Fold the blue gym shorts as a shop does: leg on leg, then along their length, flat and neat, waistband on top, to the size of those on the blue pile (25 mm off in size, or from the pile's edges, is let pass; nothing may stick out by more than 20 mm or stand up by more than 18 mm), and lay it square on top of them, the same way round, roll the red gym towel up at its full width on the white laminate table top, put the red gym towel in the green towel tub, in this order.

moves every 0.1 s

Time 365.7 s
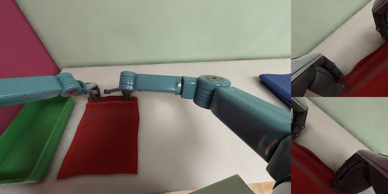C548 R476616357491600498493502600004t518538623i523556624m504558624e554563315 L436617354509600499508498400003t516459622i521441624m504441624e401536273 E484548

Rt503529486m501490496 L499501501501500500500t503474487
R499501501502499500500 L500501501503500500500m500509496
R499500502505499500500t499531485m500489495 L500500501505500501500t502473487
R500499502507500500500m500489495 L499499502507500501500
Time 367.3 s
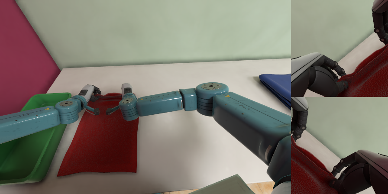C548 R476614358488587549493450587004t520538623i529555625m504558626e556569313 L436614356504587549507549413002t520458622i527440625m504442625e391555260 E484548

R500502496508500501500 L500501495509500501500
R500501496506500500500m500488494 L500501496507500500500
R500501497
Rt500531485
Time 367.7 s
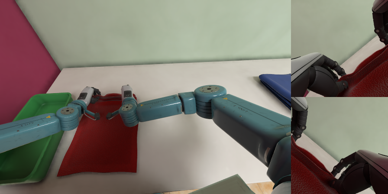C548 R476614357488583554493445583004t520538623i529555625m503558626e555571312 L436614355504583556507556417002t520457622i527440626m504442625e390560257 E484548

L500500500
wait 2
R500499500499500500500t499525489i491486494m501490495 L500500500499500500500t499478490i493518492m501508496
R501498500498500501500t498521492i491488495m501491496 L501499499498501500500t498480491i493517493m501507496
R501498499497500501500t498516494i493490496m501494497 L501498498497501500500t498486495i494514495m500506498
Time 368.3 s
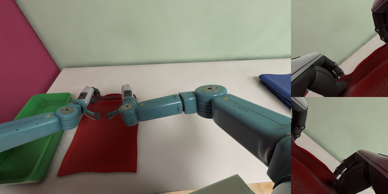C548 R476614357487584553494446584004t517538624i523558625m503557625e555571312 L436614354505584554506554416002t518457622i523439626m504442624e390559257 E484548

R500498498496500500500t498504499i497497499m501499500 L500498498496500500500t498499500i497507498m500501500
R500498498495500499500t498496501i499502500m501503501 L500498498495500500500t498508502i498502500m500498501
R501497498494500500500t499496500m501503500 L500498497493500500500t497509501i499502499m500497500
R501497497492500500500t499495500i500504500m500505500 L500497496492500499500t497510501i499500499m500497500
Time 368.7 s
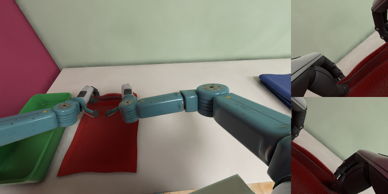C548 R476613356487588546493453588011t515534624i521560626m504560625e556570312 L436613353505588547506547412011t516466624i521440626m504440625e389555258 E484548

R500497495490500499500i500502500m500502500e502492504 L501497495490500499500i500500499
R500498495490500499500t500496500i500503500m500503500e501492505 L501497495490500499500t500504500i500497500m500497500
R500498495490500499500 L501498495489500499500i500497500
R501498495489500499500t500497500i500503500m500503500 L500498495489500500500t501501500i500496500m500497500
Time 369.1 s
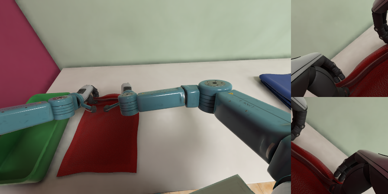C548 R476612353489594532493467594018t515530624i521563626m504563625e557566314 L436612350506594533507533406019t515470624i521437625m504436625e389548260 E484548

R501497494489500499500 L500497495489500500500t500502500i500497500e503478507
R500498494489500499500t500498500i500503500m500503500 L501498494489500499500t500502500i500497500m500497500e504478507
R500499494489500499500t500498500 L501499494488500499500t500503500
R500499495489500500500t500497500i500503500m500503500 L500500494489500499500t500503500i500498500m500497500
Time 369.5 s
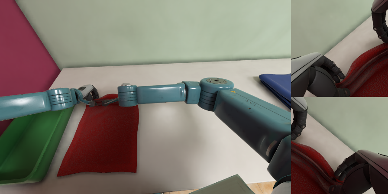C548 R476611350490598516492483598024t515528624i521566626m504566625e557565314 L436612347507598517507517402025t515473624i521434625m504433625e391540263 E484548

R501500495490500500500 L500499495490500499500i500498500
R500500494491500499500t500497500i500503500m500503500 L501500494491500500500t500503500i500497500m500497500
R500500494492499499500 L501500494492500500500i500497500
R500500494493499499500t500497500i500503500m500503500 L500501494492500500500t500503500i500497500m500497500
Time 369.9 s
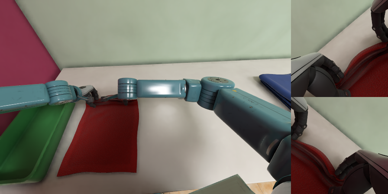C548 R477611347491600503492496600030t515525624i521570626m504570625e557564315 L437612344508600505507504400031t515476624i521430625m504430625e392535265 E484548

R501501495493500500500 L500500495493500499500t500503500
R501501494494501500500t500497500i500503500m500503500 L501500495494500499500t500503500i500497500m500498500
R501501494495500499500 L500501494496500500500t500503500m500498500
R500501494496500499500t500497500i500502500m500503500 L500501494496500500500i500497500m500497500
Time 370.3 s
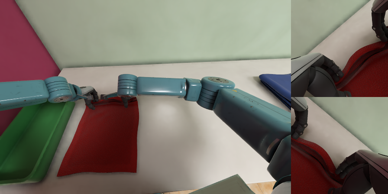C548 R477612344492600495492504600036t515522624i521573626m504573625e557564315 L437612341509600497507496400037t515479624i521427625m504427625e393533266 E484548

R500501495497500500500i500502500 L500501495497500500500
R500501497498500500500 L500501497498500500500t501501500
hold
hold
L500500500
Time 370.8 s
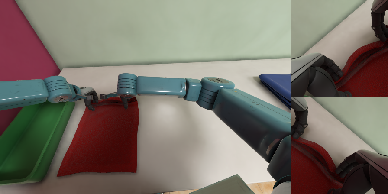C548 R477612343492599493492506599040t514520624i521575626m504574626e557564315 L437612340509599494507494400040t515480624i521425625m504425625e393532266 E484548

Lm500501500
Ri500499499
L500499500
R500496500501500500500 L500496500501500500500m501500500e500495500
R500492500e501494503 L500492501
R500490500502500500500e501493503 L500490501502500500500
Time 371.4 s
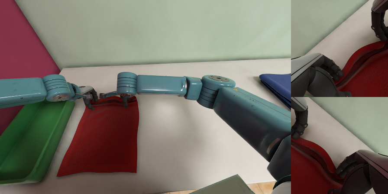C548 R477609343492599494492505600039t514520624i521574625m504574626e557563315 L437610340509600496507495400040t515480624i521425625m505426625e393530266 E484548

R500491501502501500500i500500501e500495501 L500490502
R500491504502500500500e500496501 L500491504502500500500m499500500
R499491508502500500500e499495502 L500491508502500500500
R499492512502500500500e499494502 L499492512502500500500
